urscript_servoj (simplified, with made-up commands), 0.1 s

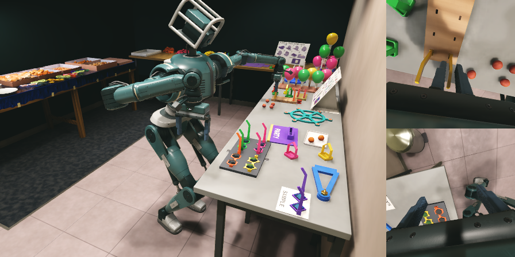R joints 113 82 -94 116 -79 105 110, 356 -386 920, 0 0 -100, -97 -25 0, 100. L joints 74 102 -86 52 100 -83 -33, 180 778 794, 0 0 -100, 30 -95 0, 19. Torso joints 247. Base. Camera 917 -1056 1349, -58 70 -42, 77 64 1
right: servoj([1.9769, 1.4368, -1.6477, 2.0169, -1.3811, 1.8379, 1.9265])
right: rq_move(24)
left: servoj([1.2938, 1.7871, -1.5008, 0.9150, 1.7438, -1.4476, -0.5788])
left: rq_move(212)
set_torso([0.247])
set_base([0.000, 0.000, 0.0000])

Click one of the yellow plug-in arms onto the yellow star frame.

left: servoj([1.2907, 1.7831, -1.5275, 0.9125, 1.7630, -1.4234, -0.5818])
set_base([0.000, 0.000, 0.0001])
